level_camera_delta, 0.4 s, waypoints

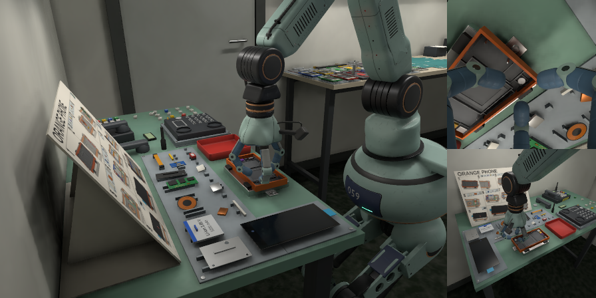R 69 353 678, 0 100 0, -79 0 -61, 36, tips 0 -26 132, 22 13 133, -22 13 132. Base. Camera 394, -2 38 92, 100 4 0

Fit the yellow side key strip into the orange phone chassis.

R465493532502506497486t500507500i493496500m507496500 B500500500
